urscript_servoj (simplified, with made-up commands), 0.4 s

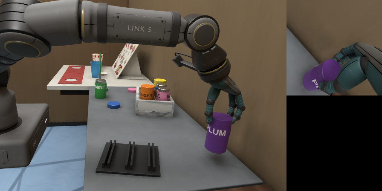R joints 56 63 69 56 -48 53 -13, 629 -211 114, -1 0 -100, 100 10 -1, 45, tips 13 9 105, 17 66 105, 3 67 105. Torso joints 476. Base. Camera 333 -606 293, 24 93 -29, 97 -23 7
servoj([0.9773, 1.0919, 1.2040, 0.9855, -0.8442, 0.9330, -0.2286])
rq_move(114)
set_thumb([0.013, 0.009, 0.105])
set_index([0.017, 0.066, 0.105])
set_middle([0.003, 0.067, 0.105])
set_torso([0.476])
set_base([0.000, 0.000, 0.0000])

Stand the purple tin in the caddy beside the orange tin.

servoj([1.0296, 0.9355, 1.3257, 1.2610, -0.7965, 0.9312, -0.1629])
rq_move(161)
set_thumb([0.014, 0.030, 0.102])
set_index([0.017, 0.054, 0.103])
set_middle([0.003, 0.058, 0.103])
set_torso([0.475])
set_base([0.000, 0.000, -0.0002])
